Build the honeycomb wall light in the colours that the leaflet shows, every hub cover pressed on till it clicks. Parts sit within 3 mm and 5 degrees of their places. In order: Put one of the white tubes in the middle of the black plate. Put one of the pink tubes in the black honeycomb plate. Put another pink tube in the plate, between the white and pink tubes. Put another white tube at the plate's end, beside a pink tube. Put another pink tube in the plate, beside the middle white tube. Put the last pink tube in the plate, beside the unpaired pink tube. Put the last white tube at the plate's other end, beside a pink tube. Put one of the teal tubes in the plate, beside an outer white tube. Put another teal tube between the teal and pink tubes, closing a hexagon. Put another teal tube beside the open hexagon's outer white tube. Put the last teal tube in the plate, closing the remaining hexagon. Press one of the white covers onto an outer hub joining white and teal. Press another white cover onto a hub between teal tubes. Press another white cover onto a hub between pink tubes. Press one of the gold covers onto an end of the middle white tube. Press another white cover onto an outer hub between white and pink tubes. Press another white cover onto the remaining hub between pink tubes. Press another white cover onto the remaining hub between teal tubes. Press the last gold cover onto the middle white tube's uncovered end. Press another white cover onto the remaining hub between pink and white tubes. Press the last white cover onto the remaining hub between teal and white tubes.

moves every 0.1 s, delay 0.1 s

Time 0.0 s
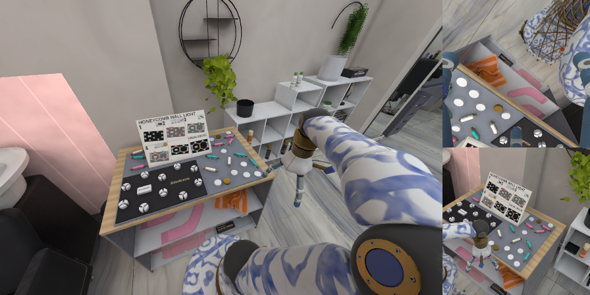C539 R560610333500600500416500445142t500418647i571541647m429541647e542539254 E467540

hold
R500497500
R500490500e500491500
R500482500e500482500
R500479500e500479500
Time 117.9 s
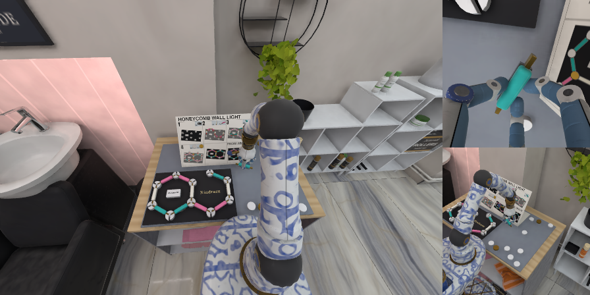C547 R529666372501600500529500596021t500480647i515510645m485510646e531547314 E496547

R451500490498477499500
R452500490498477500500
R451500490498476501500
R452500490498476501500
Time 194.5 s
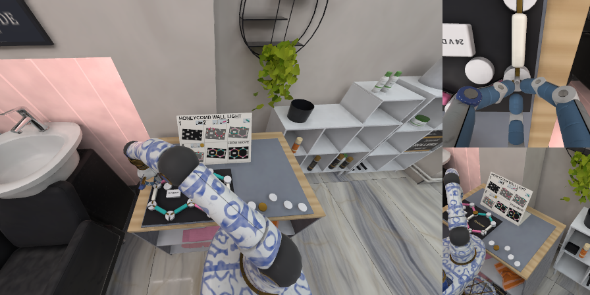C547 R414668347498600504408496538019t500482646i516509646m485509646e476568301 E496547

R508489500511484506500t500482500i516510500m483510500
R512491500512483506500
R514494500514482506500m493504500
R515498501515482505500
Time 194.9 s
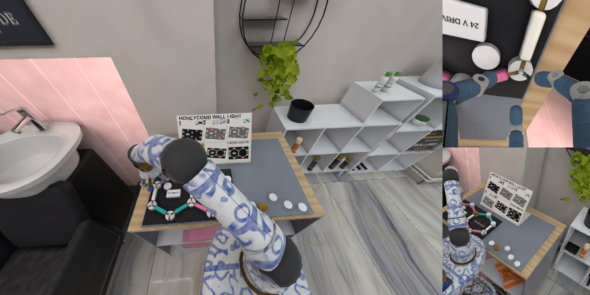C547 R417664347485597519402482512059t500462647i532519646m467519646e483556296 E496547

R515500501514484504500
R515502501513486503500
R512505501510490502500
R508508500507494502500
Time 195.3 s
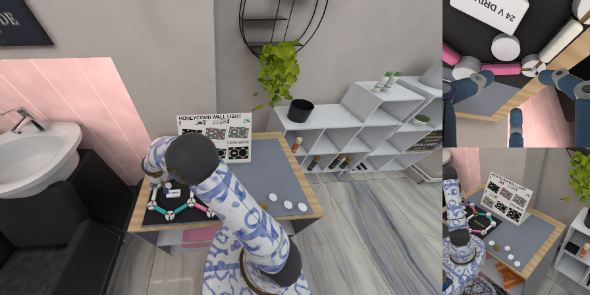C547 R424664348473590533404477484062t500461647i534520646m466519646e487551291 E496547

R505507500504497501500
hold
hold
R500500500
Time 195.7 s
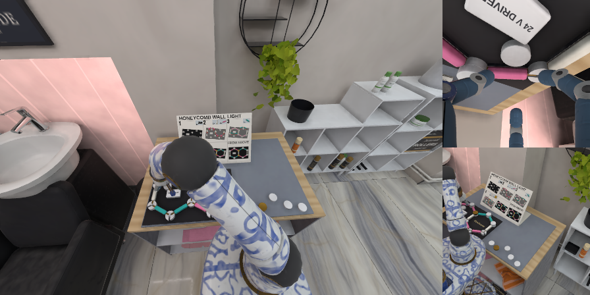C547 R425667348470588537405476479062t500461647i534520646m466519646e486551290 E496547

R500505500
R501510500
R501512500
R501513499500499500500
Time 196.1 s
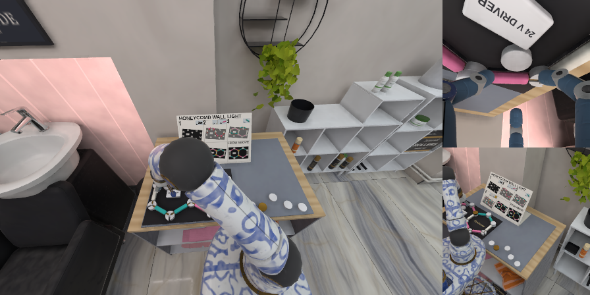C547 R426670348470588537405477479062t500461647i534520646m466519646e484553290 E496547

R500512499
R500510500
R501507500
R501505500
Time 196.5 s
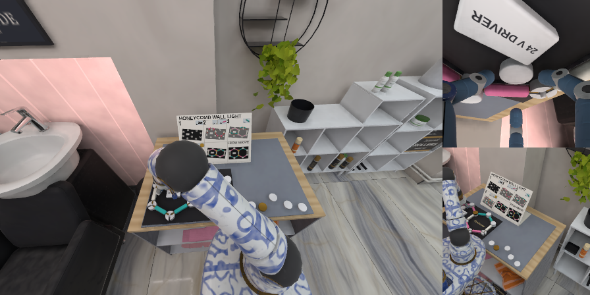C547 R426675348470588536405477479062t500461647i534520646m466519646e481555291 E496547

hold
hold
R500501500t500503500i498499500m502499500
R500502500t500508500i493496500m507496500
R500502500499500500500t500509500
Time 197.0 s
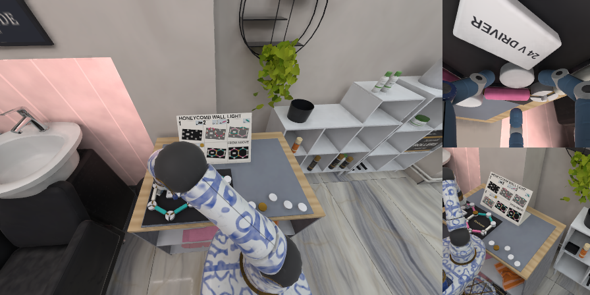C547 R426676348470588537405477479060t500462647i533519646m467519646e481556291 E496547

Rt500504499i495497499m505497499
R499500500500500500500t500508498i490494497m510494497
Rt500510497i487492496m512493496
R500500500i489493496
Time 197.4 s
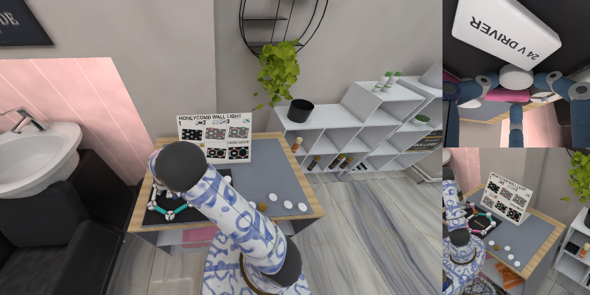C547 R426676348470588536405477479043t500469646i526516646m476514645e481556291 E496547

Rt500510497i491491497m507496498
Rt500510497i493489497
Ri493488497m502499500
R501495500i493487496
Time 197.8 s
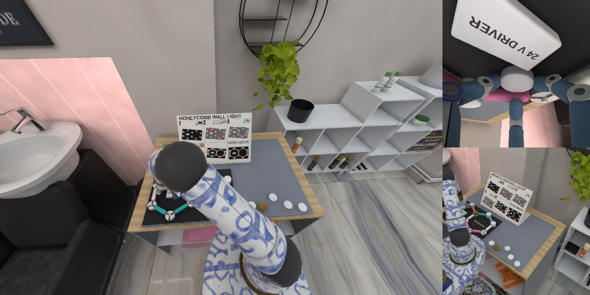C547 R426676348470588536405477479035t500471646i523518646m484509643e481556291 E496547

R502485500
R511478498500498500500
R526476496499494499500
R540483496499491499500
